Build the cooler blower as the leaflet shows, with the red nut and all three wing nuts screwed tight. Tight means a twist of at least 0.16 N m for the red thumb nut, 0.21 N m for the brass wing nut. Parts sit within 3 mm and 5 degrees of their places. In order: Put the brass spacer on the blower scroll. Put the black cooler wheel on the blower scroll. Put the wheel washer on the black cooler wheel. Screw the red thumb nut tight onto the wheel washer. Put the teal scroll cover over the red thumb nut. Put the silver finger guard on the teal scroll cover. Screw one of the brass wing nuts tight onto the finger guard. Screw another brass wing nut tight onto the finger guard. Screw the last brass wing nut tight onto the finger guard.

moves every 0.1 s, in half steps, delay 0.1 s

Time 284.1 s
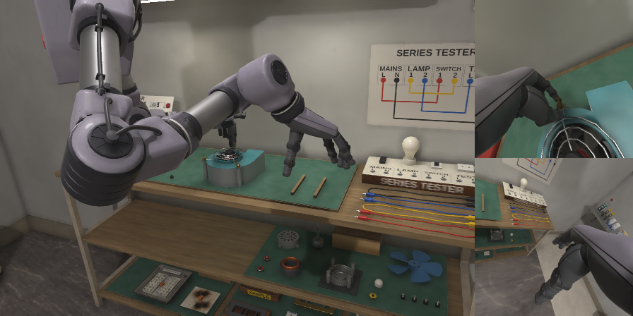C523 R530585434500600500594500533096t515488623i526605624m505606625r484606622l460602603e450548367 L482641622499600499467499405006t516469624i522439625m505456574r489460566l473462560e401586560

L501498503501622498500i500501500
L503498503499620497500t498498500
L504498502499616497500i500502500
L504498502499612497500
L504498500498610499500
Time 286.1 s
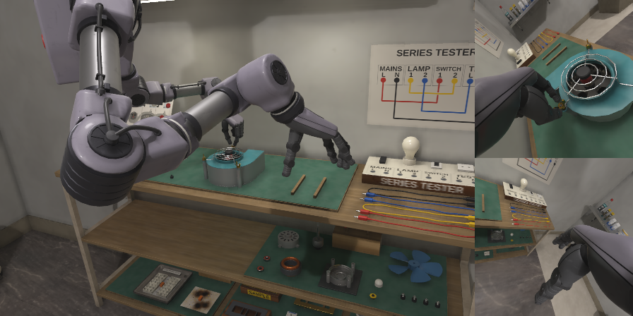C523 R530585434500600500594500533096t515488623i526605624m505606625r484606622l460602603e450548367 L483638623498600500406498533004t514467625i522440625m505456574r489460566l473462560e393574589

L497492497502382496500
L499496497502382496500t500501500
L499500497501380498500
L499500497503378499500
L499498497504374502500
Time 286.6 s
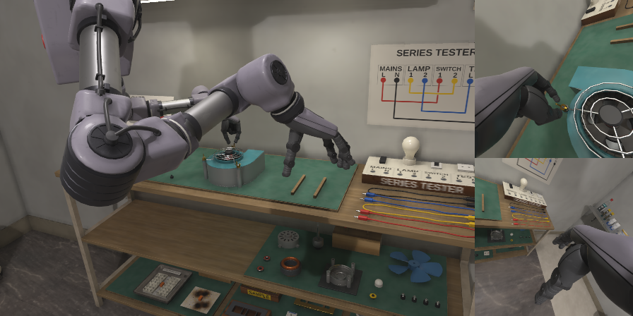C523 R530585434500600500594500533096t515488623i526605624m505606625r484606622l460602603e450548367 L482637623500600498425498434005t514468625i522440625m505456574r489460566l473462560e393584567

L500498496504374502500
L502502496504378502500
L502508496502376501500
L504514495502378501500
L503520497501380503500
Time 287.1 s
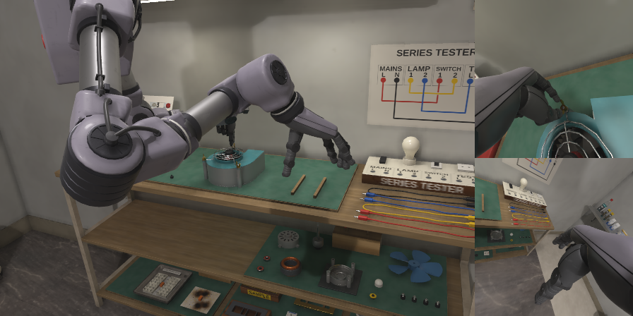C523 R530585434500600500594500533096t515488623i526605624m505606625r484606622l460602603e450548367 L482638622502600499526498403005t514468625i522440625m505456574r489460566l473462560e419584557

L502520496500436504500t501499500
L499508502501532503500
L493506501501598503500
L495502502502620501500
L500500504500624500500
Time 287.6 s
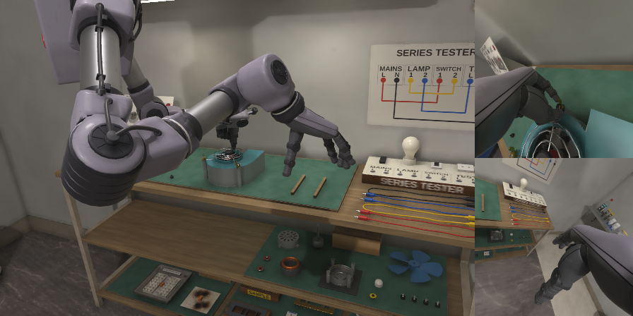C523 R530585434500600500594500533096t515488623i526605624m505606625r484606622l460602603e450548367 L482641622500600499522499402006t516468625i522439626m505456574r489460566l473462560e414585557

L500498504500624500500t498499499
L500498504501624498500
L500500504499624497500
L500498504499620497500
L503498503499618497500
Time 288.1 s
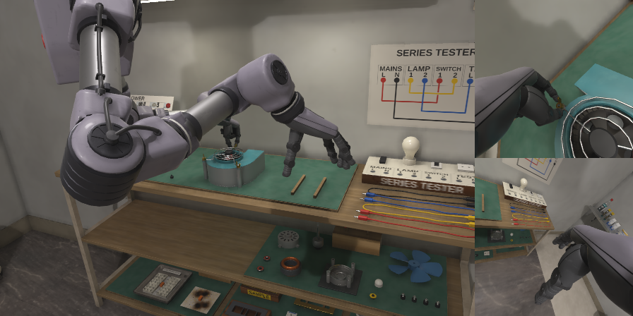C523 R530585434500600500594500533096t515488623i526605624m505606625r484606622l460602603e450548367 L482641622498600499424498436005t516468624i522439626m505456574r489460566l473462560e392583570

L504498502499616497500t498500500
L505496502499612497500
L504498502498614499500
L504498500498616499500
L505496498496622498500t499499500i500502499
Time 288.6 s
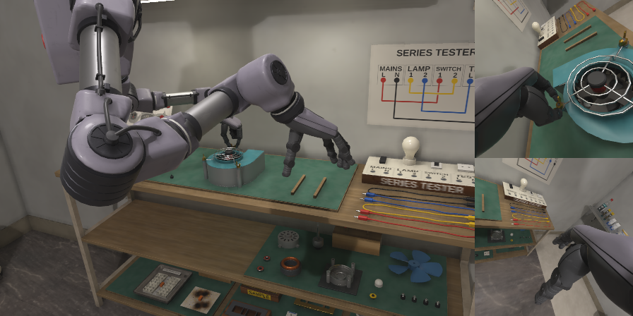C523 R530585434500600500594500533096t515488623i526605624m505606625r484606622l460602603e450548367 L483641623499600501405498532006t514468624i522438626m505456574r489460566l473462560e398574590

L503496497496624500500
L503494497497594501500i500503499
L501488498497508501500
L497486501499424502500t500498500
L491484500499384502500i500500501
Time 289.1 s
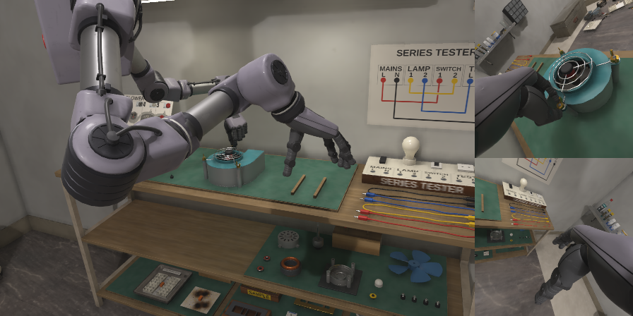C523 R531585434500600500594500533096t515488623i526605624m505606625r484606622l460602603e450548367 L484640623499600501437499578005t514468624i522441625m505456574r489460566l473462560e408571593

L498484499499378497500t501500500i500499501
L500486500500378496500
L498490499499384497500
L499494497501382498500
L499498497503380499500
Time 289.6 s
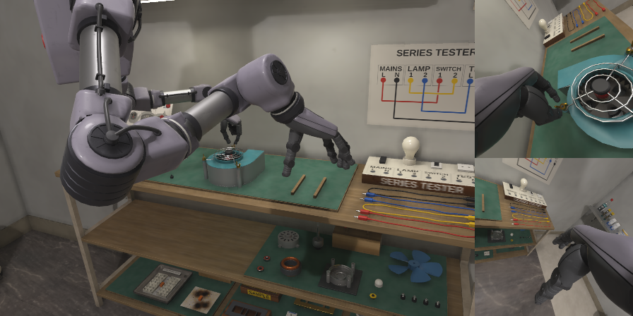C523 R530585434500600500594500533096t515488623i526605624m505606625r484606622l460602603e450548367 L482637623498600499402498482005t515468624i522440626m505456574r489460566l473462560e389579579

L499500497503380499500
L499500497503376499500
L501500498503376499500
L502500496504378502500
L502504496503376503500
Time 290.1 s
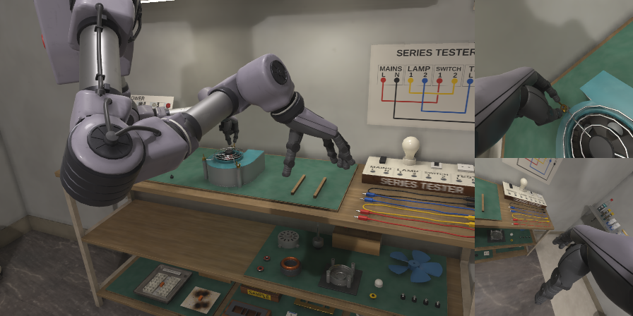C523 R530585434500600500594500533096t515488623i526605624m505606625r484606622l460602603e450548367 L482637622501600498469499405005t515468624i522440626m505456574r489460566l473462560e404586559

L502508495501374503500
L502516495501378503500
L502522496501384503500
L501516498501426503500
L500504500501470503500
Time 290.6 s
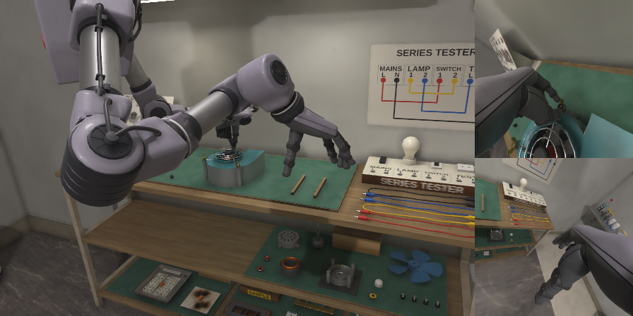C523 R530585434500600500594500533096t515488623i526605624m505606625r484606622l460602603e450548367 L482641621501600500567499426005t515468624i522440626m505456574r489460566l473462560e430581560

hold
hold
hold
hold
L500500500500550500500
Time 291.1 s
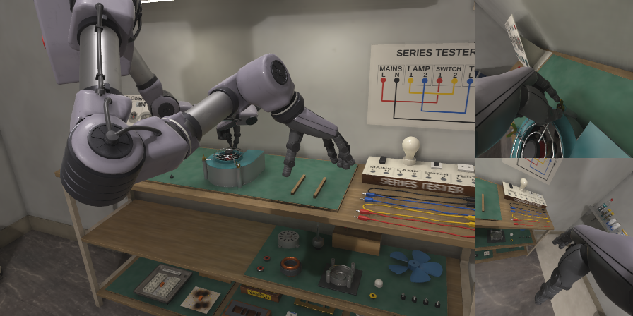C523 R530585434500600500594500533096t515488623i526605624m505606625r484606622l460602603e450548367 L482641621501600500571500430005t515468624i522440626m505456574r489460566l473462560e431580560

L499500502500598500500
L493504501500620500500
L498502505500624500500
L499500506501622498500
L498500504501624498500
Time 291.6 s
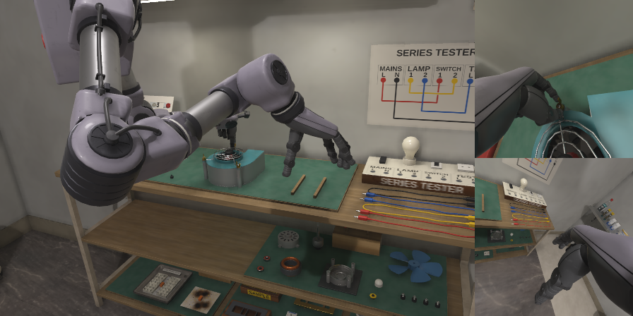C523 R530585434500600500594500533096t515488623i526605624m505606625r484606622l460602603e450548367 L482641622499600499481499402006t516469625i522439626m505456574r489460566l473462560e406586558

L498500504501624498500i500500499
L500498504501626498500
L503498503499618497500
L503498503499614497500t498499500
L504498502498614499500i500501500
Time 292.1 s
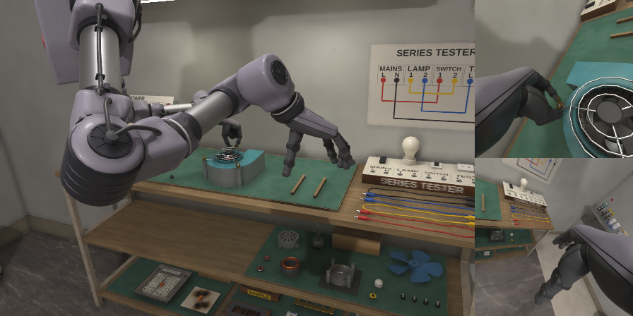C523 R530585434500600500594500533096t515488623i526605624m505606625r484606622l460602603e450548367 L482641623499600500405499470006t516468625i522439625m505456574r489460566l473462560e390580576

L504498502498612499500
L504498500496614498500t499499499i500502500
L504498500496618498500
L503498497498622499500
L503496497498624499500t499499500
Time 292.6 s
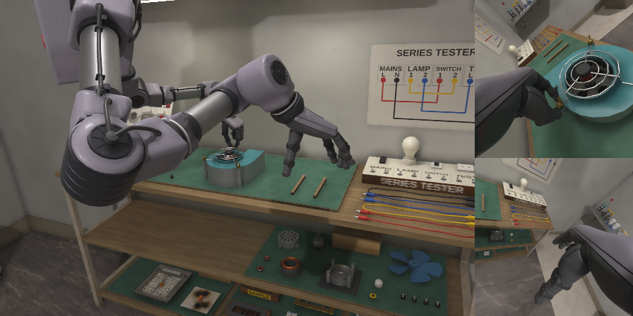C523 R530585434500600500594500533096t515488623i526605624m505606625r484606622l460602603e450548367 L483641623499600502426498567006t515468624i522438626m505456574r489460566l473462560e407572592

L502492496496564500500
L500486500497468501500i500503499
L492486503499402502500i500501500
L493484501500382500500t500499500i500499500
L500484500499380497500t501500500
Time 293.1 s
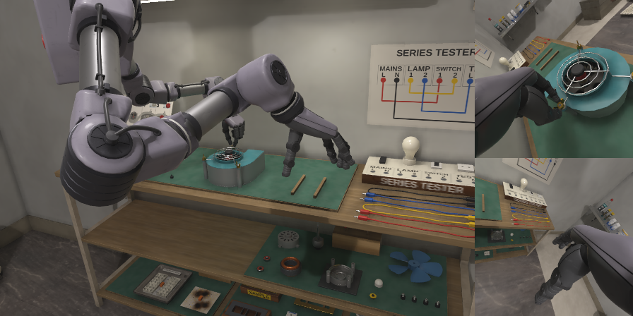C523 R530585434500600500594500533096t515488623i526605624m505606625r484606622l460602603e450548367 L483638623498600501412498547004t514467624i522440625m505456574r489460566l473462560e399573592

L501488498499378497500
L497494497499382497500t501501500
L496496498501382498500
L498498499503382499500
L499500497503380499500
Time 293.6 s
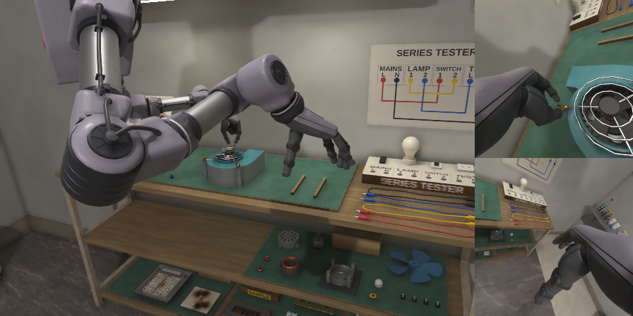C523 R530585434500600500594500533096t515488623i526605624m505606625r484606622l460602603e450548367 L482637623499600498417498445005t515468624i522439625m505456574r489460566l473462560e390582572

L500500496504378500500
L499500497504374502500
L502502496502378501500
L502508496501376503500
L502514496501378503500
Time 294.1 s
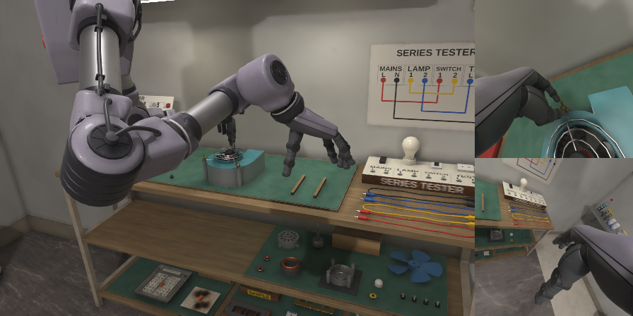C523 R530585434500600500594500533096t515488623i526605624m505606625r484606622l460602603e450548367 L481637622501600498511498401005t515468624i522439625m505456574r489460566l473462560e412586557

L502520496501378503500
L502520496501422503500
L500510500501512503500
L496506500501586503500
L493502501501616503500
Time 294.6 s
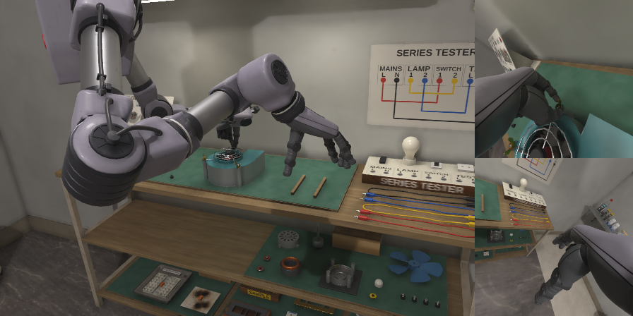C523 R530585434500600500594500533096t515488623i526605624m505606625r484606622l460602603e450548367 L482641622501600499537499407006t516468624i522439625m505456574r489460566l473462560e420584557

L498500504502624501500
L499500506500624500500
L500500504500626500500t498499500
L502498505501624498500
L503498503499624497500
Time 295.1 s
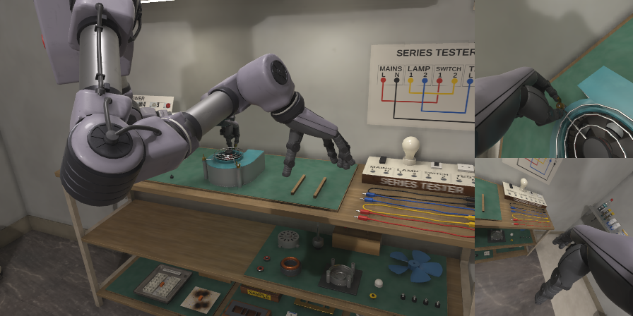C523 R530585434500600500594500533096t515488623i526605624m505606625r484606622l460602603e450548367 L482641622498600500434499425006t516468625i522439625m505456574r489460566l473462560e396584565

L503498503499618497500t498499500
L503498503499612497500
L504498502499612497500t499499500
L504498502498612499500i500502500
L504498500498618499500
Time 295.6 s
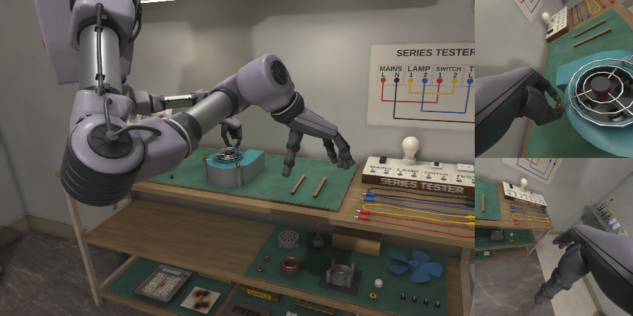C523 R530585434500600500594500533096t515488623i526605624m505606625r484606622l460602603e450548367 L483641623499600501402498518006t515468625i522438626m505456574r489460566l473462560e394576586

L504498500498620499500t499499499i500502500
L503498497497624501500i500502500
L503496497496610500500
L501490498496526500500i500503499
L499484502499436502500
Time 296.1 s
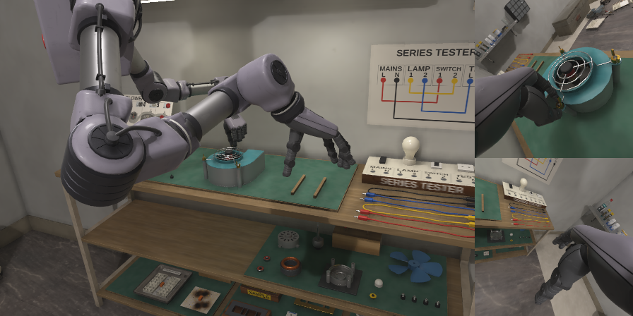C523 R531585434500600500594500533096t515488623i526605624m505606625r484606622l460602603e450548367 L484640623500600501446500584006t514468624i522440626m505456574r489460566l473462560e416570593

L491484500499388502500t500498500i500500499
L496484498498380499500t501500500i500499500
L500486500499378497500
L498490499502380496500
L496494498502384496500
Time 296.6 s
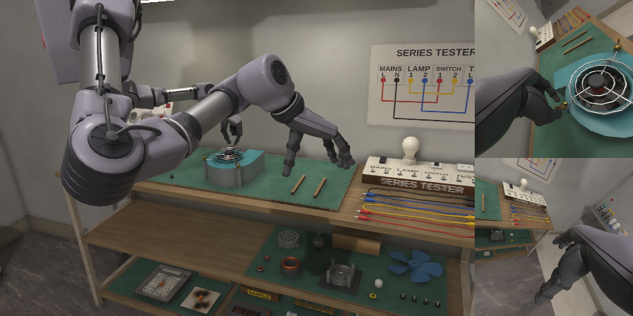C523 R530585434500600500594500533096t515488623i526605624m505606625r484606622l460602603e450548367 L482637623498600499400498496005t515467624i522440625m505456574r489460566l473462560e390576584

L499496497501384498500
L501498498503380499500
L499500497503376499500
L499500497502376501500
L499500497504374502500
